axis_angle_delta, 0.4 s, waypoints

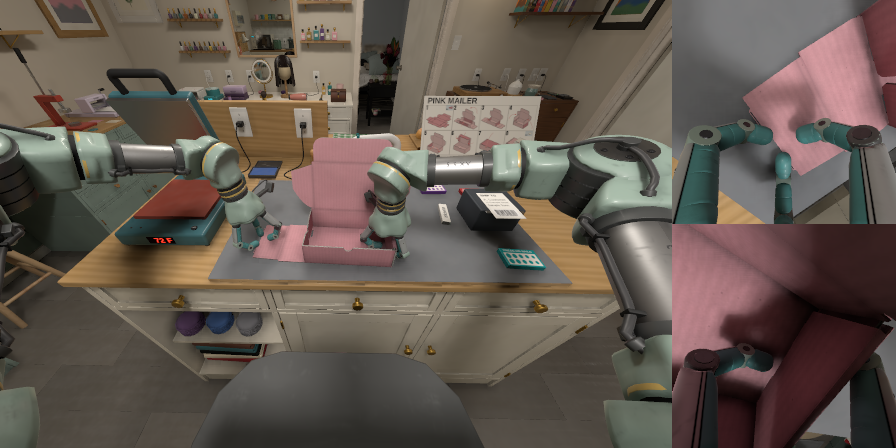R 517 -128 872, 11 -12 -99, -6 -99 12, 26, tips 0 -21 128, 17 13 130, -17 13 130. L 535 206 876, 0 -21 -98, -5 -98 21, 28, tips 0 23 133, 19 -11 132, -18 -11 132. Base. Head 1 41. Camera 109 1 1310, 75 1 -66, 2 -100 0

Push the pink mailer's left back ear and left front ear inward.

right position: -0.1 0.0 -0.7; rotation: -0.85 0.52 -0.07 1.0; gripper: 2.7; thumb: 0.0 -0.5 0.4; index: 0.0 -0.3 0.1; middle: 0.0 -0.3 0.2
left position: 0.0 -0.7 1.7; rotation: -1.00 0.05 -0.01 16.6; gripper: 3.8; thumb: 0.0 0.3 0.0; index: 0.7 -0.3 0.2; middle: -0.6 -0.2 0.2
base: 0.0 0.0 0.0
